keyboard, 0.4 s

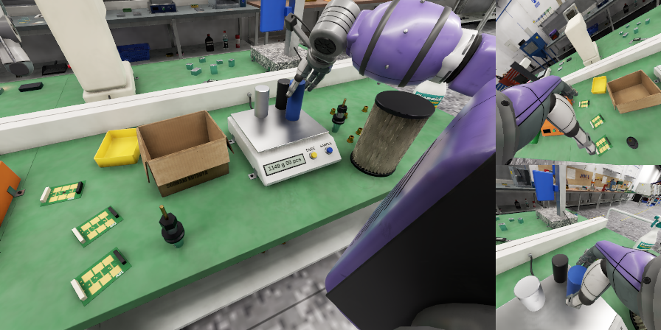R 138 262 589, -35 90 25, 59 0 81, 66, tips 14 6 124, 21 88 126, 4 87 125, -12 88 122. L -210 53 209, 0 100 0, 69 0 -72, 96, tips 15 12 123, 21 -106 124, 4 -106 125, -13 -107 122. Camera 1155, 0 69 72, 100 0 0

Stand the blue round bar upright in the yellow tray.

R> x28 thumb 0 16 0 index 0 -12 0 middle 0 -15 0 ring 0 -16 0
